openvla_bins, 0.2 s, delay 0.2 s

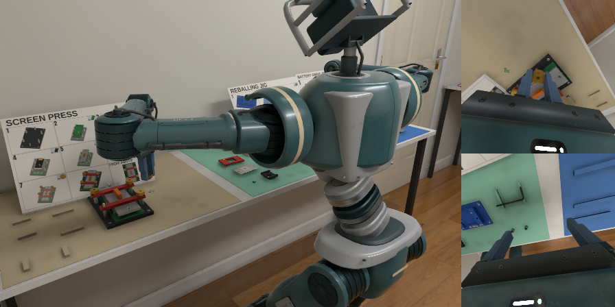R 406 -141 1465, 2 93 36, 82 -22 53, 110. L -246 61 1054, 2 93 37, -35 35 -87, 24. Base. Camera 564, -2 -93 -37

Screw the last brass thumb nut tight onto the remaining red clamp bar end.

128 128 128 128 128 128 255 115 129 122 127 74 106 1 128 128 128
